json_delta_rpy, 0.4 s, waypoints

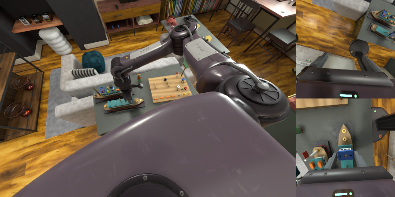R 426 -78 124, 0 0 -100, -94 35 0, 54. L 348 384 499, 0 0 -100, 0 -100 0, 110. Base. Head -31 65. Camera 108 -30 745, 36 -22 -90, -52 -85 0

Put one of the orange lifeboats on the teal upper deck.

{"right": {"position": {"x": -0.2, "y": -0.4, "z": 10.7}, "rotation": {"roll": 0.0, "pitch": -0.1, "yaw": 0.0}}, "left": {"position": {"x": -0.3, "y": 0.1, "z": 0.0}, "rotation": {"roll": 0.1, "pitch": -0.1, "yaw": 0.0}}}
